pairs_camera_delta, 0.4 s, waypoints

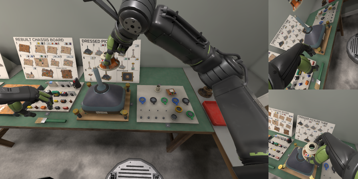R -101 -128 393, -50 57 65, 3 -74 67, 38, tips 14 9 124, 14 79 125, 6 45 63, -10 42 56, -22 42 51. L -379 84 407, -1 68 74, -73 50 -46, 41, tips 15 -19 124, 24 -75 125, 7 -75 125, -10 -40 66, -22 -40 59. Base. Head 2 47. Camera 525, 0 -68 -73

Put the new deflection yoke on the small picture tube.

R: position x=-62 y=+2 z=+9 rotation rx=-1.5 ry=-1.0 rz=+2.1 grip=-15 thumb thumb_x=+3 thumb_y=+36 thumb_z=-7 index index_x=+5 index_y=-35 index_z=-10 middle middle_x=+0 middle_y=+0 middle_z=+0 ring ring_x=+0 ring_y=+0 ring_z=+0 little little_x=+0 little_y=-1 little_z=+1 | L: position x=+0 y=+0 z=+0 rotation rx=+0.1 ry=+0.0 rz=+0.0 thumb thumb_x=+0 thumb_y=+0 thumb_z=+0 index index_x=+0 index_y=+0 index_z=+0 middle middle_x=+0 middle_y=+0 middle_z=+0 ring ring_x=+0 ring_y=+0 ring_z=+0 little little_x=+0 little_y=+0 little_z=+0 | base forward=+0 left=+0 turn_left=+0.0
